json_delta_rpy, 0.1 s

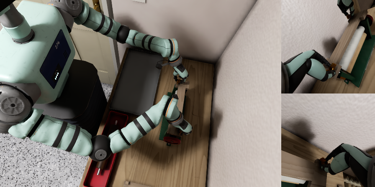R 609 -99 970, 0 1 -100, 92 -40 -1, 5, tips 12 27 104, 13 52 105, 5 38 53. L 570 155 970, 0 0 -100, -92 39 0, 5, tips 15 -28 103, 14 -52 106, 6 -38 53. Base. Camera 454 -355 1795, -7 44 -90, 98 19 2

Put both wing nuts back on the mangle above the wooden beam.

{"right": {"position": {"x": -0.2, "y": 0.9, "z": 0.8}, "rotation": {"roll": 0.1, "pitch": -0.2, "yaw": -4.8}, "grip": 0.00}, "left": {"position": {"x": 0.3, "y": 0.6, "z": 1.4}, "rotation": {"roll": 0.2, "pitch": 0.0, "yaw": -4.7}, "grip": 0.00}}
